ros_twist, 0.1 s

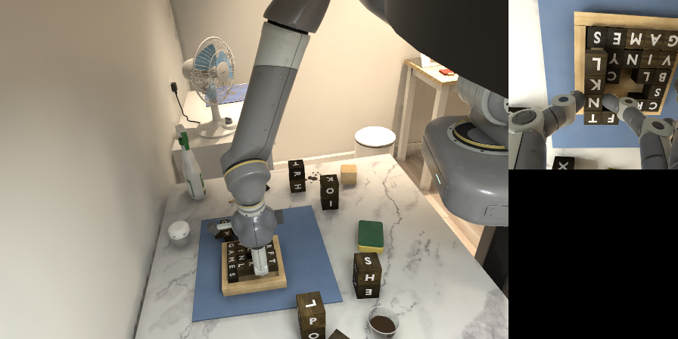R 532 119 87, 1 -6 -100, 26 -96 6, 20, tips 0 -22 176, 30 106 171, 0 21 179, -30 106 170. Camera 367 671 721, 22 -81 -54, -98 -18 -12

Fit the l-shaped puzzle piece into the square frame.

twist: {linear: {x: 0.003, y: -0.005, z: -0.029}, angular: {x: 0.00, y: 0.00, z: 0.00}}
gripper: {position: 0.006}
thumb: {thumb_x: 0.000, thumb_y: 0.000, thumb_z: 0.000}
index: {index_x: 0.000, index_y: 0.000, index_z: 0.000}
middle: {middle_x: 0.000, middle_y: 0.000, middle_z: 0.000}
ring: {ring_x: 0.000, ring_y: 0.000, ring_z: 0.000}
